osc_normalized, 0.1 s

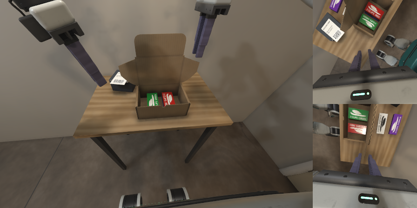R 560 -214 228, 0 0 -100, 100 -1 0, 26. L 435 137 210, 8 -17 -98, -79 -61 4, 26. Base. Head -6 47. Camera 149 -8 385, 68 -7 -73, -10 -99 0

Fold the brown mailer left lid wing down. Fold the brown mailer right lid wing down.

[0.000, 0.000, 0.000, 0.000, 0.000, 0.000, 0.59, 0.127, -0.013, 0.017, -0.025, -0.005, -0.153, 0.59, 0.000, 0.000, 0.000, 0.000, 0.000]
